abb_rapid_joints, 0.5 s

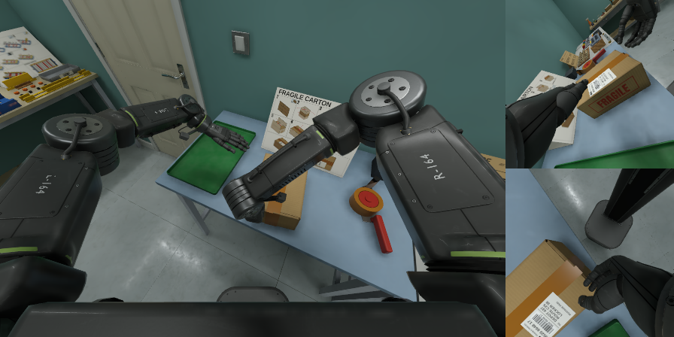R joints 99 6 -123 119 69 -74 -48, 390 -28 1025, 79 -24 -56, -56 6 -82, 16, tips 13 25 104, 18 54 105, 4 54 105, -11 54 102, -23 55 91. L joints 86 24 -112 51 -32 63 89, 598 106 1035, -2 -9 -100, 13 99 -9, 25, tips 46 -87 63, 23 -120 81, 4 -128 85, -15 -122 82, -34 -103 72. Torso joints 869. Base. Head 0 52. Camera 131 1 1532, 61 0 -79, 0 -100 0
T_ROB_R: MoveAbsJ [98.8,5.5,-122.5,119.5,69.3,-74.2,-48.4], vmax, fine, tool0;
T_ROB_R: g_MoveTo 15.7;
T_ROB_R: Set_thumb [12.6,25.3,104.4];
T_ROB_R: Set_index [17.7,53.7,105.0];
T_ROB_R: Set_middle [3.5,53.5,105.3];
T_ROB_R: Set_ring [-10.5,54.5,102.0];
T_ROB_R: Set_little [-22.9,55.4,91.4];
T_ROB_L: MoveAbsJ [86.2,23.5,-111.9,50.7,-31.7,63.2,89.1], vmax, fine, tool0;
T_ROB_L: g_MoveTo 24.8;
T_ROB_L: Set_thumb [46.2,-87.0,62.8];
T_ROB_L: Set_index [22.7,-120.4,81.5];
T_ROB_L: Set_middle [3.7,-128.5,85.5];
T_ROB_L: Set_ring [-15.0,-121.8,81.7];
T_ROB_L: Set_little [-33.5,-103.5,71.5];
Set_torso [869.3];
Set_base [0.0,0.0,0.0];
Set_head [-0.1,52.1];

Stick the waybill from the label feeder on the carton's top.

T_ROB_R: g_MoveTo 15.6;
T_ROB_R: Set_thumb [12.6,25.4,104.4];
T_ROB_R: Set_index [17.9,54.1,105.1];
T_ROB_R: Set_middle [3.2,53.3,104.8];
T_ROB_R: Set_ring [-10.5,55.0,102.5];
T_ROB_R: Set_little [-22.9,55.5,91.4];
T_ROB_L: MoveAbsJ [86.3,23.1,-111.9,49.7,-31.7,63.7,89.0], vmax, fine, tool0;
T_ROB_L: g_MoveTo 24.4;
T_ROB_L: Set_index [22.7,-120.3,81.6];
T_ROB_L: Set_middle [3.8,-128.3,85.6];
T_ROB_L: Set_ring [-14.9,-121.7,81.8];
T_ROB_L: Set_little [-33.6,-103.5,71.6];
Set_base [0.0,0.1,0.0];
Set_head [0.1,52.1];
